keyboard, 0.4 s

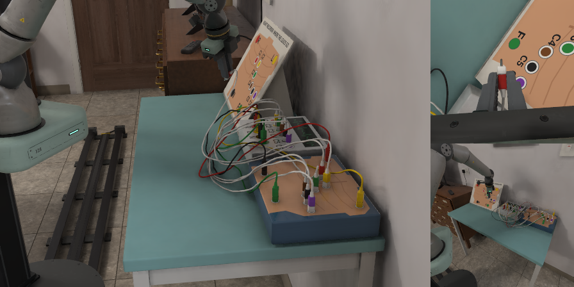R 22 389 1423, 17 94 30, 61 -34 71, 11. Base. Camera 567, -1 39 92, 100 3 0

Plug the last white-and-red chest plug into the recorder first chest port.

> d59 r14 s46 k16 q18 l20 x11
